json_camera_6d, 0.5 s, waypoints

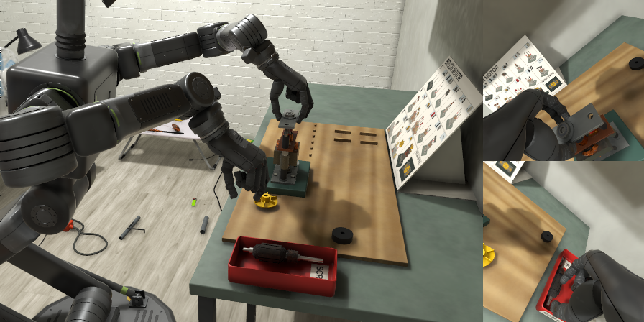R 8 64 929, -2 90 44, 98 11 -18, 17, tips 15 24 125, 15 70 125, 6 43 74, -10 40 66, -21 39 59. L 119 -109 1161, 2 89 45, -98 -7 17, 33, tips 14 -22 124, 24 -69 125, 6 -70 126, -10 -43 56, -22 -41 51. Base. Camera 601, 2 -90 -44
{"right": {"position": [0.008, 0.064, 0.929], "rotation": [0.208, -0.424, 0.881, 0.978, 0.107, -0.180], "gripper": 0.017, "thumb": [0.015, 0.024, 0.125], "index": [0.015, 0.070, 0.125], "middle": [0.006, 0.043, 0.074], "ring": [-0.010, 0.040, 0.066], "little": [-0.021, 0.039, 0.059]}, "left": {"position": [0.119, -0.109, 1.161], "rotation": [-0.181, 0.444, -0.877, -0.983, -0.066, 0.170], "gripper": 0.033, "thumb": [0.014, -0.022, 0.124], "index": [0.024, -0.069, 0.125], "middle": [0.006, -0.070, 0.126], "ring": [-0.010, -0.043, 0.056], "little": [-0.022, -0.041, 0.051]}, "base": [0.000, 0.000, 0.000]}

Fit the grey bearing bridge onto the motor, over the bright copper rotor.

{"right": {"position": [0.008, 0.063, 0.929], "rotation": [0.209, -0.424, 0.882, 0.978, 0.106, -0.180], "gripper": 0.017, "thumb": [0.015, 0.024, 0.124], "index": [0.015, 0.070, 0.125], "middle": [0.006, 0.043, 0.074], "ring": [-0.010, 0.040, 0.066], "little": [-0.021, 0.040, 0.059]}, "left": {"position": [0.119, -0.104, 1.163], "rotation": [-0.181, 0.444, -0.878, -0.983, -0.066, 0.170], "gripper": 0.018, "thumb": [0.017, -0.044, 0.118], "index": [0.022, -0.058, 0.122], "middle": [0.005, -0.059, 0.121], "ring": [-0.011, -0.042, 0.056], "little": [-0.021, -0.041, 0.052]}, "base": [0.000, 0.000, 0.000]}
